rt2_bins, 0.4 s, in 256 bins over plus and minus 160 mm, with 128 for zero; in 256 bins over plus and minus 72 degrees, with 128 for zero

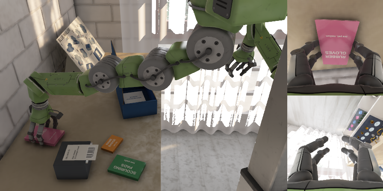R 491 -202 140, 31 0 -95, -1 100 0, 34, tips 18 -25 146, 18 25 146, -18 25 147, -18 -24 147. L 446 717 23, 7 11 -99, -85 52 -1, 80, tips 19 50 147, 18 -46 146, -18 -46 147, -18 49 146. Base. Camera -474 539 754, 80 -23 -55, -28 -96 -2

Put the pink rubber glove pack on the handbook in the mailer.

0 128 128 128 128 128 128 186 128 128 128 128 128 128 128 128 128 128 128 128 127 127 198 128 128 128 124 128 128 128 128 128 128 128 128 128 128 128 128 128 128 128
